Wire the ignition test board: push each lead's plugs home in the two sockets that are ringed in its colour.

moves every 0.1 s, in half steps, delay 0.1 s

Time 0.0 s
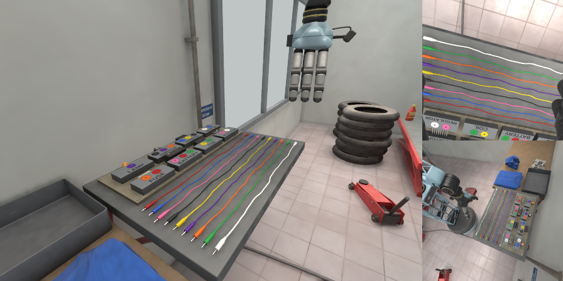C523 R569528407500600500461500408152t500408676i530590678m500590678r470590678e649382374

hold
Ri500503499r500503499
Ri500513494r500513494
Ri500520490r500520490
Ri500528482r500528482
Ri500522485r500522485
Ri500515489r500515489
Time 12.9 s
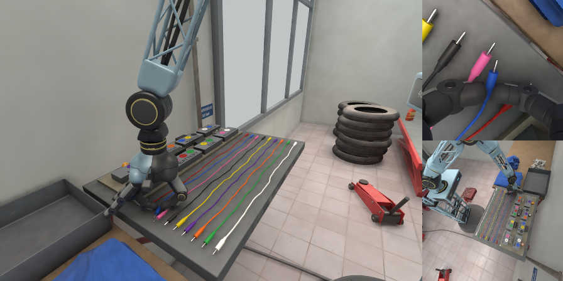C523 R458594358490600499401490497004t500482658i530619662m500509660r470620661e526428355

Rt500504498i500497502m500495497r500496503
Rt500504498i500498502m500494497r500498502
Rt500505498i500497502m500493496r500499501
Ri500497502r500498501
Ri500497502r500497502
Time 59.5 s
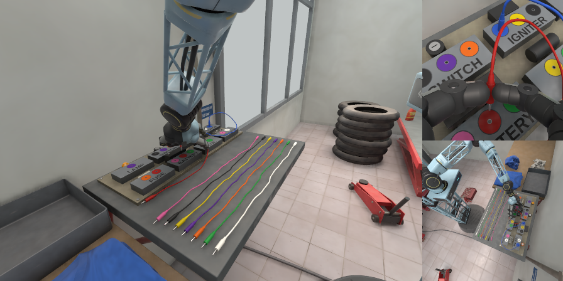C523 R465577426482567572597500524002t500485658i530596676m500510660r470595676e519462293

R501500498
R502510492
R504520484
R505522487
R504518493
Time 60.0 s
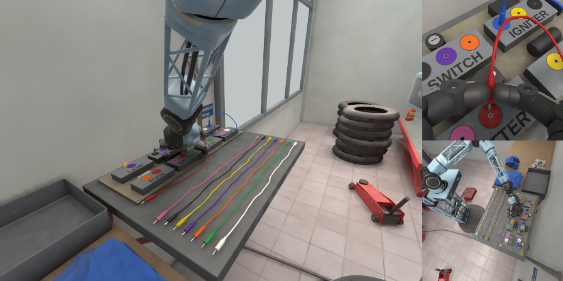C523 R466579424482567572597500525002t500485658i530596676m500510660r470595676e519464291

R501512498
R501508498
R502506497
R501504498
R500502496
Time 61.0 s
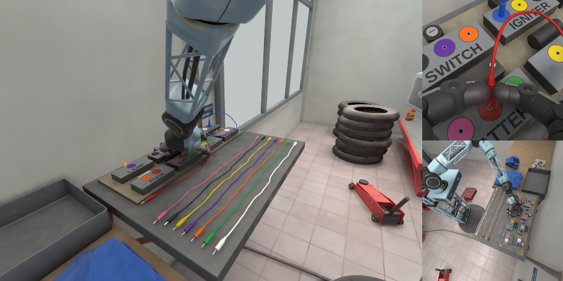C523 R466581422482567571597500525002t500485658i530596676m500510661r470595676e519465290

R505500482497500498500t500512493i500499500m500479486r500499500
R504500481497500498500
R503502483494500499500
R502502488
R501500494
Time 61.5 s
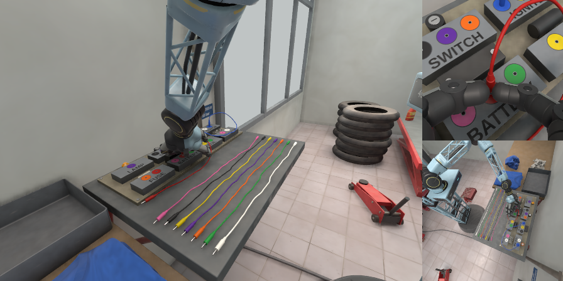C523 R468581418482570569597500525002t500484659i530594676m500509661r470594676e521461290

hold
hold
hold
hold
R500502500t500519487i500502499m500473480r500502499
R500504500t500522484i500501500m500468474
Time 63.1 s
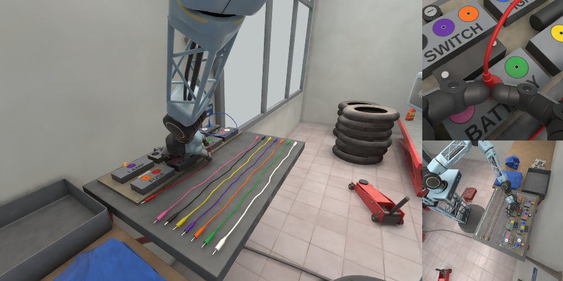C523 R468584417482570569597501525001t500484660i530594676m500509660r470595676e520463290

hold
Rt500523483
R496506502t500518488i500508497m500476483r500507496
R497504501t500506495i500516491m500493494r500517491
R497502501t500497498i500522487m500507500r500521487
Rt500496498i500520487m500509500r500520487
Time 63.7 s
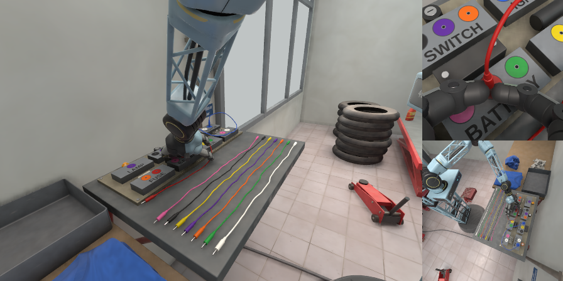C523 R468585417482570569597501525002t500484659i530604671m500509660r470605671e520462290

R499496502t500495499i500513491m500510501r500514489
R499478506i500510492m500506501r500510492
R496462511m500502500
R496462511t500499500
R496474511m500499500
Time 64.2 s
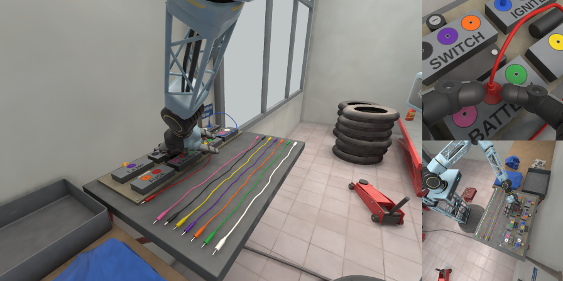C523 R467580419482571569597500525015t500480657i530624657m500518660r470624657e520460291

R498488508
Rt500501500
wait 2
Rm500498500
Rt500504501m500495500
hold
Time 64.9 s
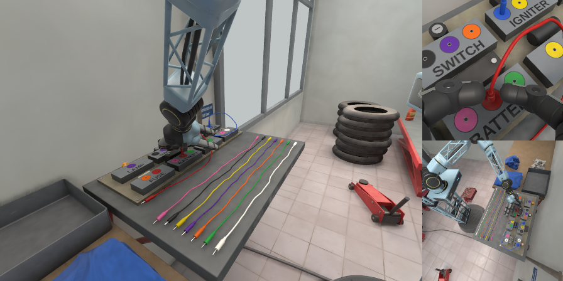C523 R467577420482571569597500525014t500480657i530625657m500517660r470625657e521457292

Rt500504500m500495500
Rt500504500m500495500
Rt500504500m500495500
Rt500504500m500498500
Rt500507496i500497503m500487493r500498502
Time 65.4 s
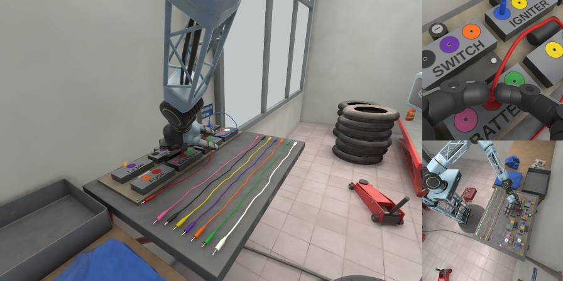C523 R467577420482571569597500525003t500485658i530625657m500511661r470625657e521457292

Rt500515490i500493506m500475483r500495505
Rt500521484m500466473r500492506
Rt500520486i500492506m500468475r500492507
Rt500517489i500492506m500472480r500492506
Rt500514491i500492506m500476484r500492506
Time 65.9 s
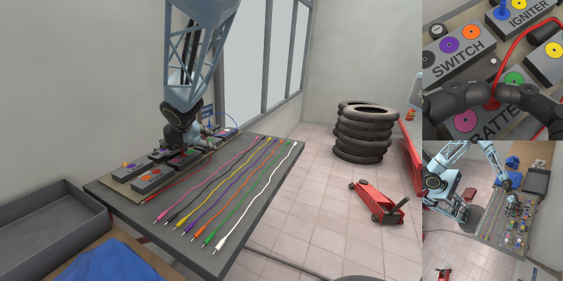C523 R467577420482570569597500525001t500487658i530618663m500511661r470617663e521458292

Rt500510493i500492505m500481488r500492506
Rt500512492i500492505m500478486r500492505
R500502500t500514490i500492505m500475483r500492505
R500504500t500517489i500492505m500473481r500496502
R500510500t500518487i500492505m500470477r500496502
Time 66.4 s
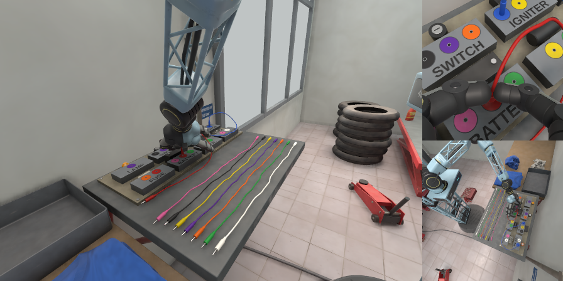C523 R467577420482570569597500525001t500486658i530606671m500510661r470606671e521458292

R500514500t500520485i500495503m500467474r500496502
R499518502t500521485m500466473r500496502
R500522500r500496502
R499526502m500467474r500496502
R499524502
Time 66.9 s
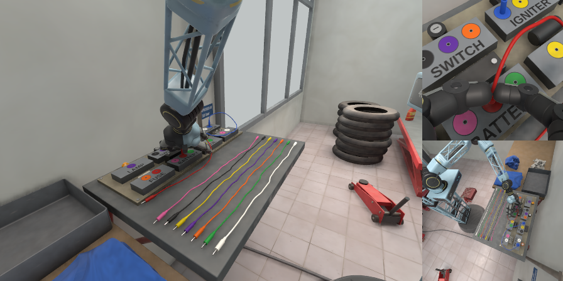C523 R466579421482570569597500525000t500488657i530599675m500510659r470600674e520459292

R500522500
R500522500t500519488m500467477r500498501
hold
hold
R501516498t500516492i500502498m500471483r500502499
R499510497t500499508i500512493m500493504r500513492
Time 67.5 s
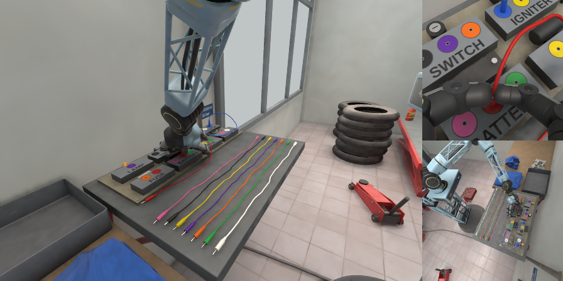C523 R466580421482570569597501525000t500488656i530599675m500510658r470597676e520460293

R499506497t500475518i500520487m500521516r500517490
R498502499t500465519i500518488m500535518r500522485
Rt500463513i500512491m500541514r500516489
Rt500472507i500509492m500525506r500512490
Rt500480502m500509501
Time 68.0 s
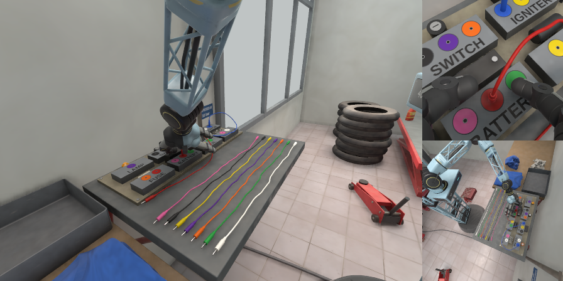C523 R466579420482571569597500525050t500465673i530618663m500539677r470618662e520459292

R500506500499500497500t500486500
R499498497491500495500t500489498r500503497
R498486492482500492500i500501499m500499500r500503497
R500470488471500490500r500503497
R504458489463500488500t500502501
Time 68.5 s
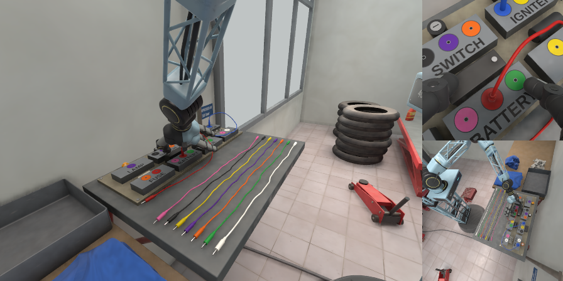C523 R466578420484575564597500524078t500446675i530624657m500548678r470620661e520453297

R503450486458498490500t500505501r500503497
R503448483456496489500t500506501r500503497
R497442469457484487500t500504501r500503497
R493436452460470486500e549406592
R489436443466456487500r500505496
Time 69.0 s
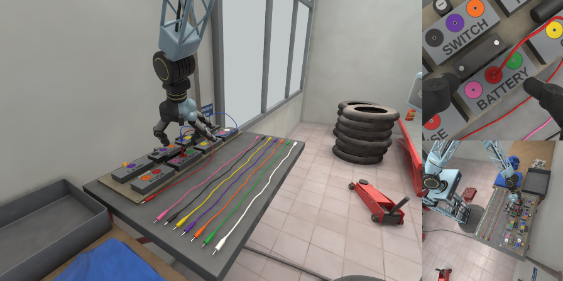C523 R467567414490593536596500529074t500449675i530624657m500547678r470616664e527425323

R489444443472450489500r500506495
R489460450480444491500
R491476458483442493500r500505496
R493490464490442494500r500505496
R493498471493442496500r500505496
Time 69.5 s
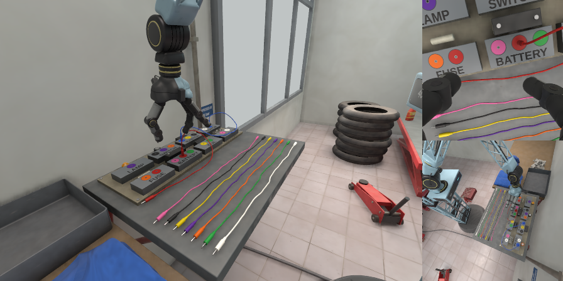C523 R464555400489599511574501567073t500450676i530624657m500547678r470619662e538409338

R494502474495442497500r500503497
R497504477494442499500
R497506477494442499500
R494506478497442498500
R493506475497442498500
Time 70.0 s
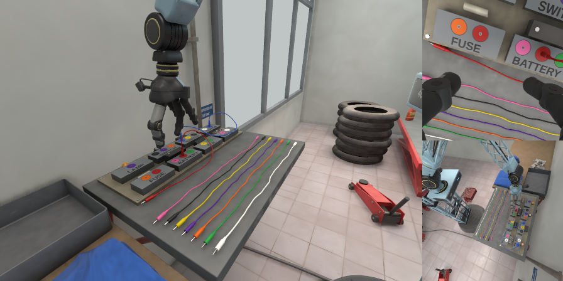C523 R463555394489599501531503595073t500450676i530624657m500547678r470624658e541406349

R495506476498444496500
R497506477498444496500
R495506476498442496500
R495508476498442496500
R495508476498442496500
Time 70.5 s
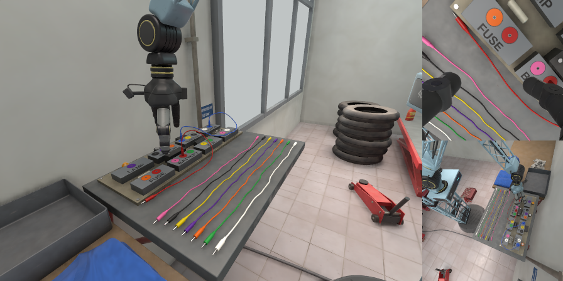C523 R462557387493600495479504598073t500450676i530624657m500547678r470624657e541407356

R495506476498444496500
R493506475498444496500
R495506476499442497500
R495506476499442497500
R495506476499442497500
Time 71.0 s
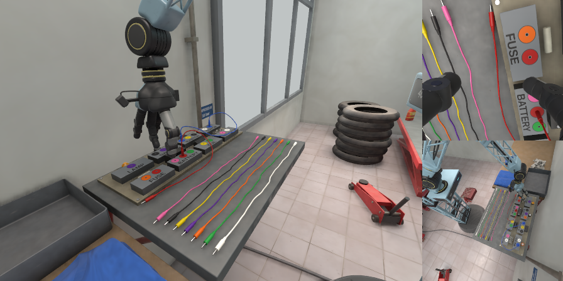C523 R460558381500600492434506575073t500450676i530624657m500547678r470624657e540410361

R493506475502444497500
R493510475502444497500
R494514474502444497500
R496528475501448498500
R496542475503452499500
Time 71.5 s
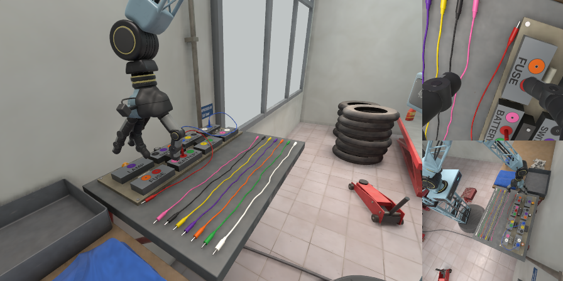C523 R459561375506600495406508532073t500450676i530624657m500547678r470624657e538414362

R498562476504456498500
R495574476504462498500
R496570482503472499500
R498552487502482501500
R501526494
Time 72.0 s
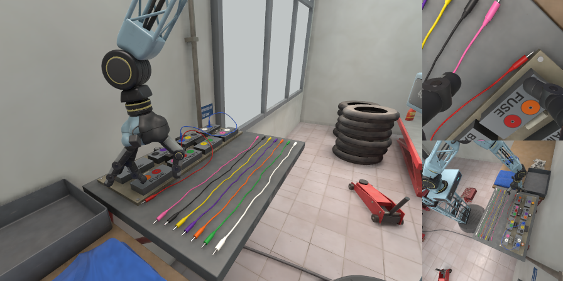C523 R458576369509600500400509496073t500450676i530624657m500547678r470624657e530423360

hold
hold
R500500500500500500500
hold
R504512500
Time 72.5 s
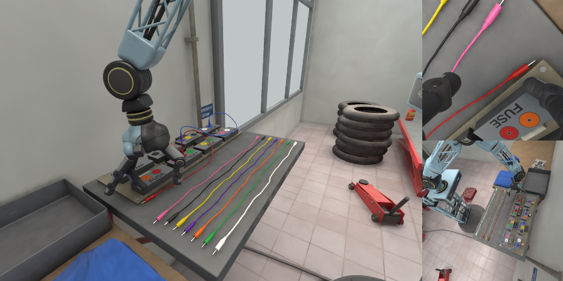C523 R458579368509600501401509493073t500450676i530624657m500547678r470624657e529425360

R506522501
R509528500
R508528502
R506522501
R502518504m500502500
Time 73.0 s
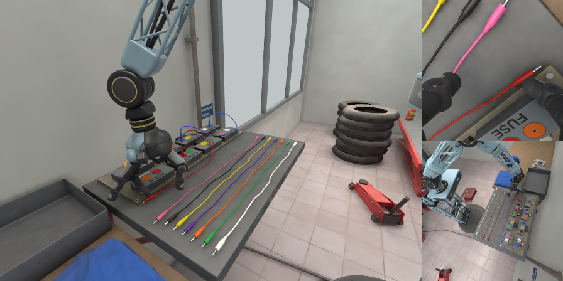C523 R459584368509600500401509493072t500450676i530624657m500546678r470624657e527428360

R502510501500500500500
R505506498
R508504498m500503501
R509504496
R506500497m500502501
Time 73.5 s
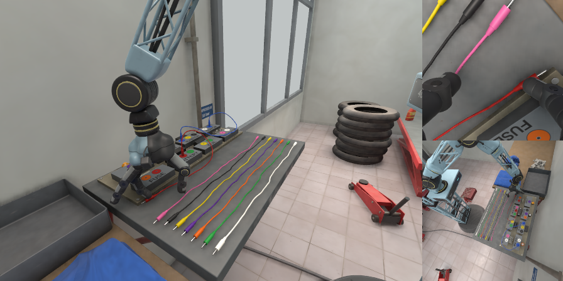C523 R460586368508600501401508492073t500450676i530624657m500547677r470624657e527428360

R504496498
R496496502
R490498506
R492504507m500499500
R495508504m500499500
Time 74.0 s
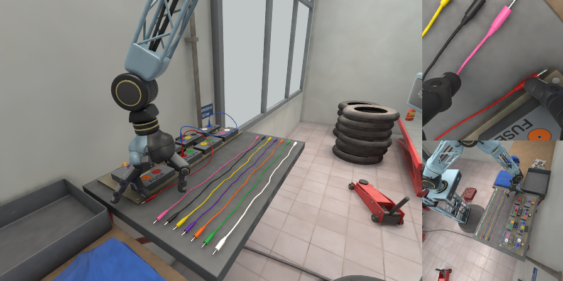C523 R460586368509600501401509492075t500450676i530624657m500549678r470624657e527428360

R503506499
R510506494
R516506493
R517504491
R513500493
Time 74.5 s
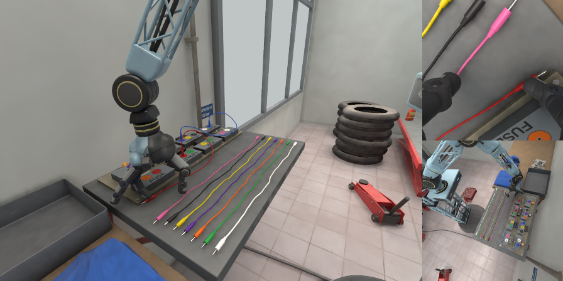C523 R461586367508600501401508492074t500450676i530624657m500547678r470624657e528427360

R504494498
R493494505
R484500512
R484508512
R493512505
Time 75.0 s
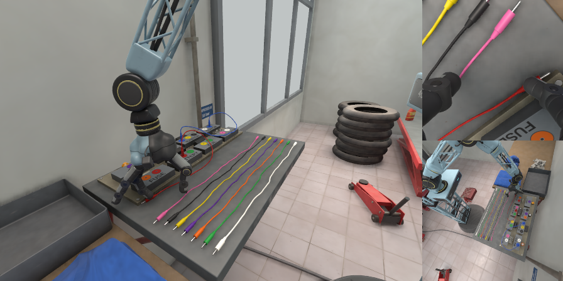C523 R461586368509600501401509492074t500450676i530624657m500548678r470624657e527428360

R504514500m500501500
R509516496
R517514491m500503501
R524512486m500503502
R520512489
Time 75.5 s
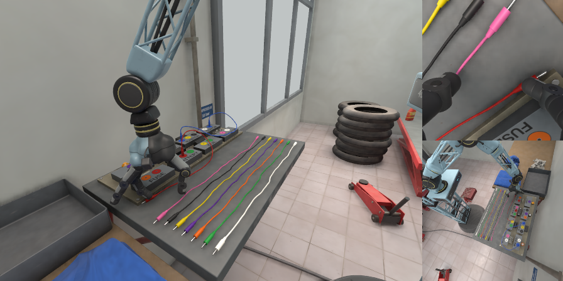C523 R461587367507600501401507492071t500450676i530624657m500545677r470624657e527428360

Rm500500501
Rm500499500
hold
R500500500500500500500t500501499m500499499
R494496499499500506500t500505494m500495494
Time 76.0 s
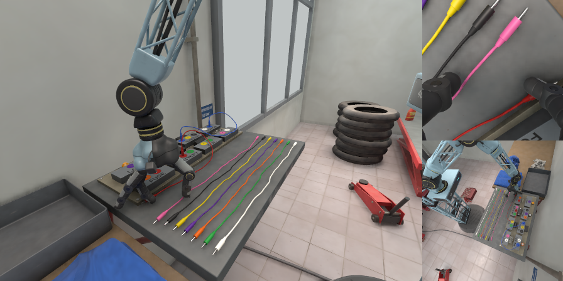C523 R464588366509600501401509493074t500450676i530624657m500548678r470624657e527428359

R485492498499500513500t500508489m500492489
R476488498499502522500t500511485m500490486
R470486497499502527500t500511486m500490487
R472488496498502524500t500509491m500490492
R479492497498502520500m500490496
